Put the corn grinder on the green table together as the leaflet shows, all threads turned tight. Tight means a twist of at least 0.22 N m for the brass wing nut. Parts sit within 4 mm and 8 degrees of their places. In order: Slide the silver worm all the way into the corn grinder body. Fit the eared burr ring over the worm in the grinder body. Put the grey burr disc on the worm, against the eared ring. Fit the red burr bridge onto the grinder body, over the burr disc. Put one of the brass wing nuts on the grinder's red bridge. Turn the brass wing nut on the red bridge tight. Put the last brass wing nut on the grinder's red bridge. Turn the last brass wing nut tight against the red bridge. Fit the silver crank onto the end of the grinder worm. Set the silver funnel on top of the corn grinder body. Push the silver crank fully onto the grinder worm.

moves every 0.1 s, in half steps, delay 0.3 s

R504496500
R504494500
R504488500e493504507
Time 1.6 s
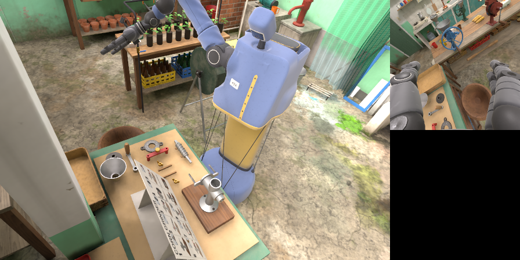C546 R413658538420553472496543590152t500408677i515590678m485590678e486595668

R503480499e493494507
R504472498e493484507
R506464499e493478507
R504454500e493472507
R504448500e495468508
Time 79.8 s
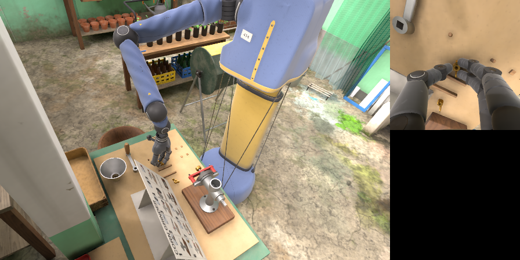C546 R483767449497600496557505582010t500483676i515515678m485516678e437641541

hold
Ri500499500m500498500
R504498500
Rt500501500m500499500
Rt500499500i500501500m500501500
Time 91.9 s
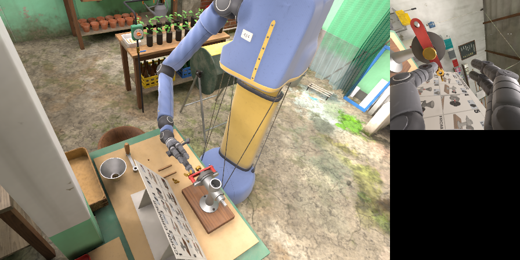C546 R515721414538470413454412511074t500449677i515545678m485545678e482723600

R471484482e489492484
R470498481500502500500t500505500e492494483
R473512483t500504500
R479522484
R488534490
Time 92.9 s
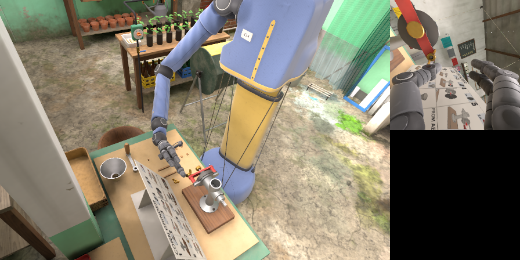C546 R505722409537470412454412511065t500458676i515545678m485545678e480721595

R538496519t500496500
R533486519
R526472514t500498501
R518466509
R506460502
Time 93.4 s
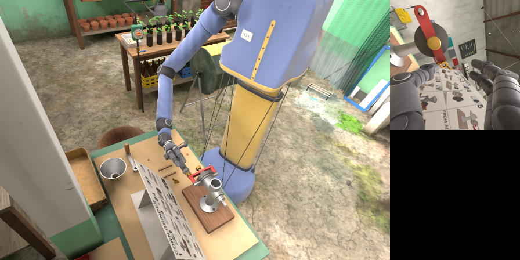C546 R513726413537470412454412511071t500452676i515545678m485545678e483723598

R496460495t500503500
R485466490t500504500
R476474485t500505500e478486486
R471486482t500506499e481488481
R468500480
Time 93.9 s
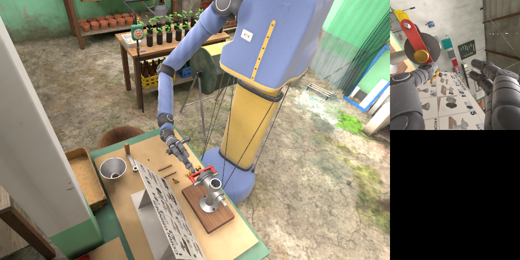C546 R514717414537470412454412511074t500449677i515545678m485545678e482723600

R473514483t500504499
R478522486t500503500
R488532490
R499538494t500498501
R513536501t500496501
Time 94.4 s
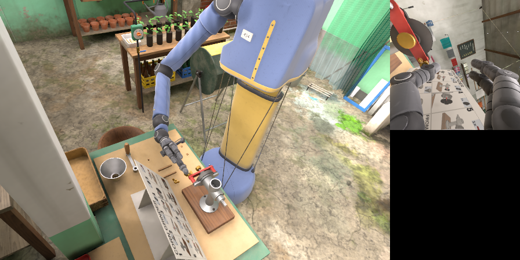C546 R507717410537469412453412511067t500456676i515545678m485545678e479721596

R522530509t500494501
R531520515
R536508518t500495500
R538494519t500496500
R533484519t500496500
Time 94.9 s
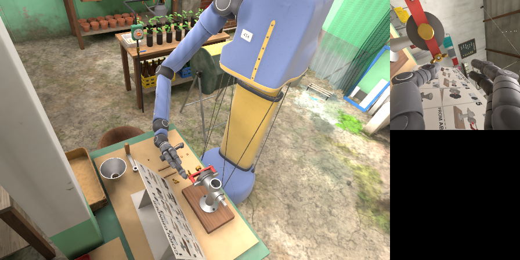C546 R508726410537470412454412511067t500455677i515545678m485545678e481722595

R525472513
R516466508
R506460502t500502499e485490502
R496462495
R485466490t500504499
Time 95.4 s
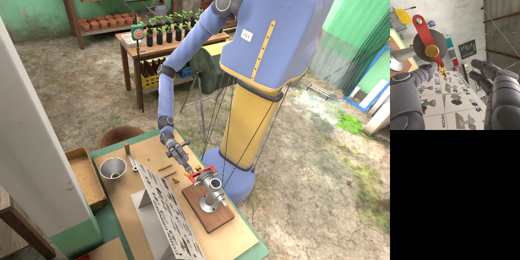C546 R515723414537470412454412511074t500449677i515545678m485545678e484724599

R476474485t500505500
R471486482t500506500
R470500481
R473514483t500504500
R478524486
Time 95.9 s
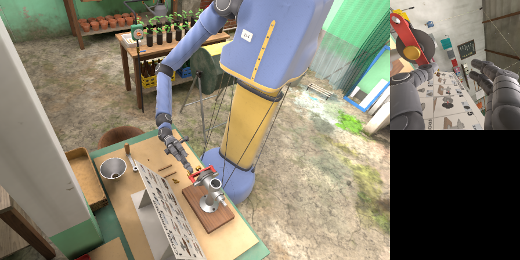C546 R512715412537470412454412511072t500451676i515545678m485545678e480721598

R488534490
R500538496t500498501
R515536502t500496501
R522530509t500495501
R531518515t500494500
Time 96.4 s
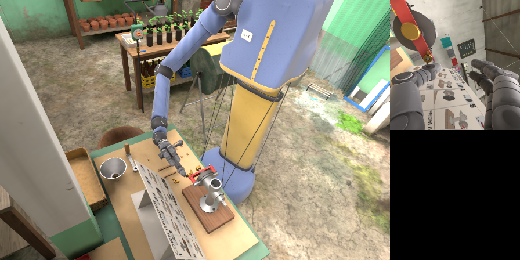C546 R505721408537469412454412511065t500458676i515545678m485545678e480721594

R536508518t500495500
R538494519t500496500
R533484519
R525470513e494494513
R516464508
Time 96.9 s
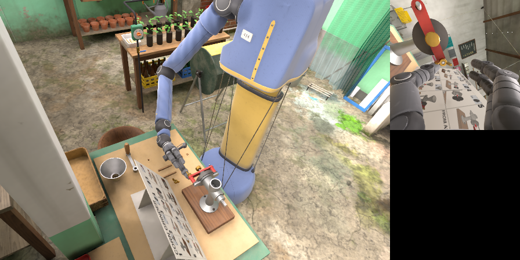C546 R511727411537470412454412511070t500453677i515545678m485545678e483724596

R504460500t500502500
R495464497
R483468489t500504500
R478476486
R484486488t500505499
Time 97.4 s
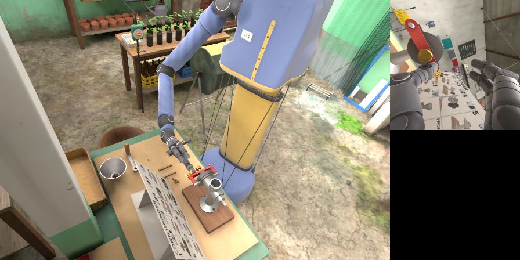C546 R515719413537470412454412511073t500449677i515545678m485545678e482723600

hold
Rt500505499
R500498500t500504500
hold
R497500498
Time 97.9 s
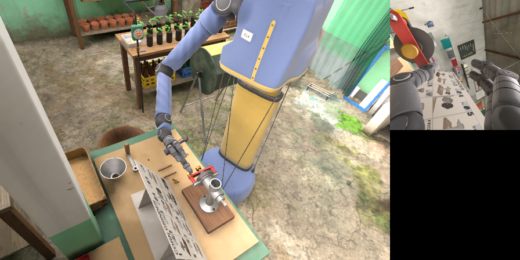C546 R512715411538470412453412511070t500452676i515545678m485545678e480721598

R490504494502500497500
R483508489515500476500
R476514485528500456500t500501500
R478518486532500447500
R478522486531500448500t500499500e527518506
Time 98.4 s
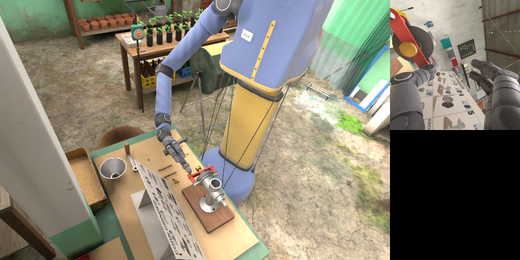C546 R510716410537470412450414509068t500455676i515545678m485545678e480722597

R481528488531500451500t500498500
R483530489530500453500
R486536491530500453500t500496500
R490540494530500453500
R493542496530500453500t500495500
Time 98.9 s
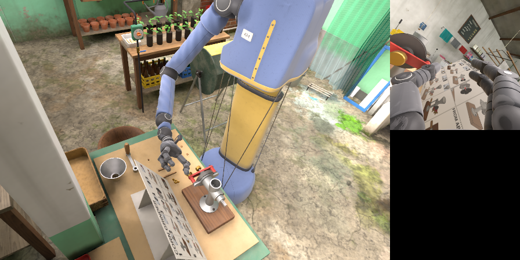C546 R504720407526480406417446488066t500456676i515545678m485545678e488726598

R498542499530500457500t500494501e513508506
R502534501521500475500
R505524503509500494500t500493501
R508520503t500493500
Rt500493500
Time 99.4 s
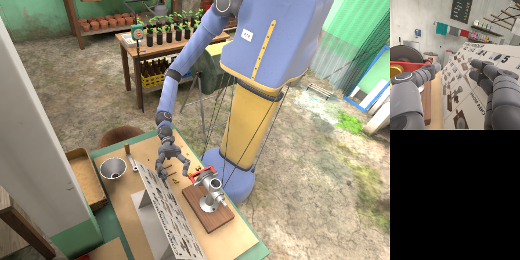C546 R501727405521493402402491480067t500456676i515545678m485545678e494730598

R508516503t500502500i500496500m500496500
R506510502t500511500i500488500m500488500
R502500504t500512500
R489494517t500512500i500488500m500488500
R477492533501500510500t500503499i500498500m500498500
R472498548503496525500t500509498i500492499m500492499
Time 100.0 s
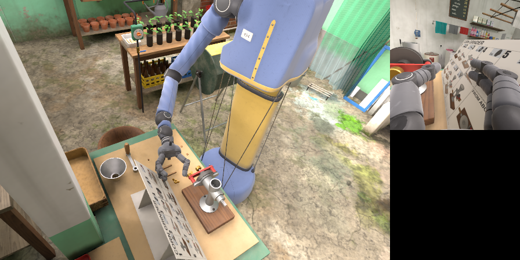C546 R501727405521494402402494479061t500458677i515542678m485541678e494730598

R473506554504490543500t500517495i500487497m500486497
R480514539504482557500t500504500i500496500m500496500
R492518521504478564500t500503500i500497500m500497500e405428501
R500520504504474564500t500493503i500504502m500504502e409426480
R502522501504470562500i500502501
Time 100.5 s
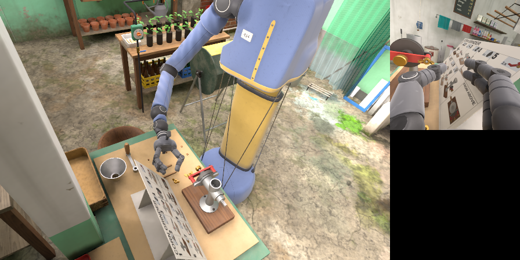C546 R496727414524501403405478477031t500474675i515527677m485527677e485724606

R504518498501466562500
R507518497498464558500
R507516497497464560500m500501500
R506516499496462559500
R508512498493462560500
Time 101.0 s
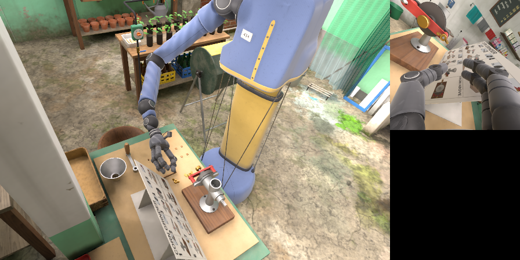C546 R495734416540521411439433457032t500472677i515527678m485527678e464707602

R508510498490460560500
R509506501487460561500
R508500503485460561500
R510496506484460563500e461438464
R512492508482462562500e465438469
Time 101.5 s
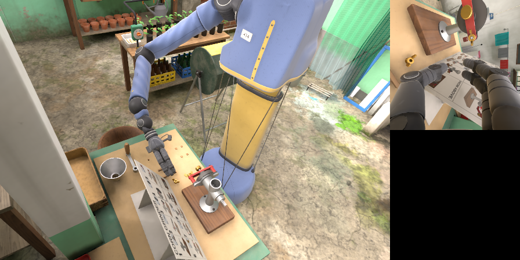C546 R496739416551541424498412452033t500471677i515527678m485527678e451691590

R512488510482464562500
R511486512484464563500
R512486510486462562500
R514486509491460558500
R515490507497460557500
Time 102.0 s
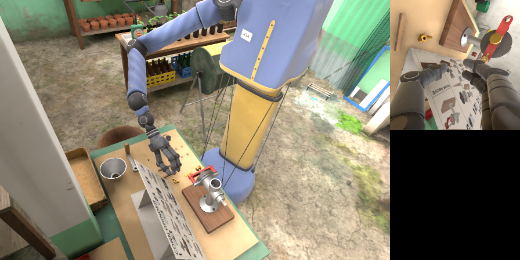C546 R498739418548558434560423476033t500471677i515527678m485527678e442676582

R515492507502460556500
R514496504510460551500
R514498500515460547500
R514502497519462545500
R514506497521462542500e512436384
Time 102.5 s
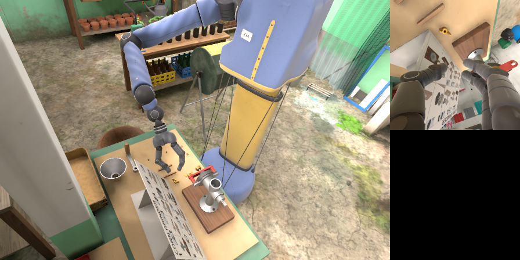C546 R500737421534576444593465509033t500471677i515527678m485527678e436663571

R514508497526462538500
R514510497530460535500
R515514495531458534500
R515520495531456529500e548434372
R514526497528456523500e549420382
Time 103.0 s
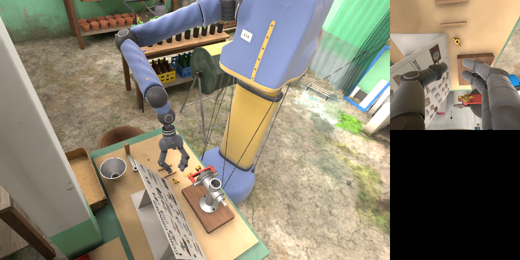C546 R502739421517593466591498541033t500471677i515527678m485527678e438647545

R509526496524460518500e549412394
R507524497519468512500e544426416
R504520500515476507500e536450440
R502510501508488503500e521472466
Re510492485
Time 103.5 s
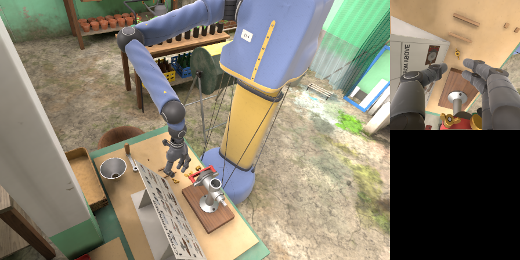C546 R504746421503600493568503573033t500471677i515527678m485528678e449629515

hold
hold
hold
R506498499
R506498499
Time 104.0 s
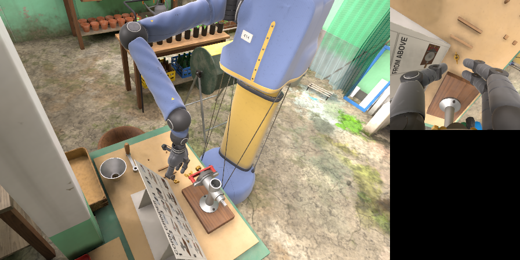C546 R504749421500600500559500581033t500471677i515527678m485527678e453621507

R506498499
hold
hold
hold
R503510502500492500500t500502500i500499500m500498500
